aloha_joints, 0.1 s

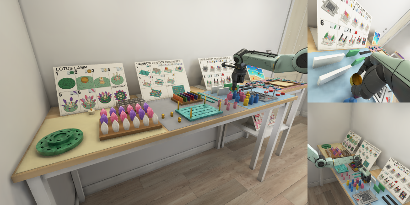R joints -3 34 62 -32 -72 55, 784 -51 75, 4 -3 -100, 66 -75 5, 23, tips 20 26 148, 20 84 150, 8 53 79, -13 50 71. Torso joints 782. Base. Camera -94 756 357, 91 -20 -36, -22 -98 -2
[-0.059, 0.590, 1.091, -0.553, -1.252, 0.964, 0.20, 0.020, 0.026, 0.148, 0.020, 0.084, 0.150, 0.008, 0.053, 0.079, -0.013, 0.050, 0.071, 0.782, 0.000, 0.000, 0.000]

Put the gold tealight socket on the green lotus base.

[-0.075, 0.518, 1.291, -0.519, -1.366, 0.872, 0.07, 0.020, 0.039, 0.146, 0.022, 0.071, 0.147, 0.008, 0.053, 0.077, -0.013, 0.050, 0.069, 0.782, 0.000, 0.000, 0.000]
